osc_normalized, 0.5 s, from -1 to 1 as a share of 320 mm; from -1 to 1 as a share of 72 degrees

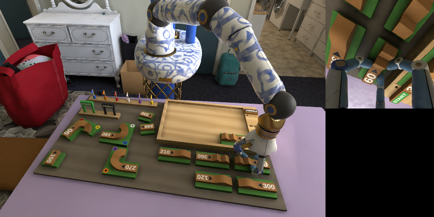R 568 353 22, 0 0 -100, -100 8 0, 30, tips 0 -25 132, 18 13 130, -18 13 130. Base. Camera 982 78 594, -76 -5 -65, -7 100 0

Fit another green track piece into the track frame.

[-0.014, -0.018, 0.097, 0.000, 0.000, 0.000, 0.81, 0.000, 0.008, 0.000, -0.005, -0.006, 0.002, 0.002, -0.003, 0.004, 0.000, 0.000, 0.000]
